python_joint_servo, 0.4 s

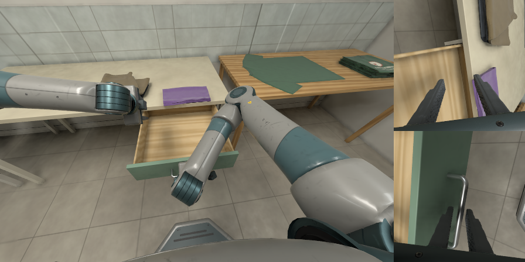R joints 82 2 -118 139 43 -103 51, 391 -1 716, 52 0 -86, -86 -1 -52, 26. L joints 105 40 -106 132 49 -82 9, 627 162 923, 71 0 -71, 71 0 71, 60. Torso joints 582. Base. Head -8 48. Camera 133 -9 1305, 66 -9 -75, -14 -99 0
right.servo_j([1.428, 0.038, -2.061, 2.427, 0.757, -1.800, 0.885])
right.gripper.move(0.026)
left.servo_j([1.827, 0.694, -1.845, 2.305, 0.850, -1.429, 0.154])
left.gripper.move(0.060)
torso.move(0.582)
base.move(0.000, 0.000, 0.000)
head.move(-0.140, 0.838)

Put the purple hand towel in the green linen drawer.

right.servo_j([1.464, 0.080, -1.971, 2.435, 0.889, -1.735, 0.835])
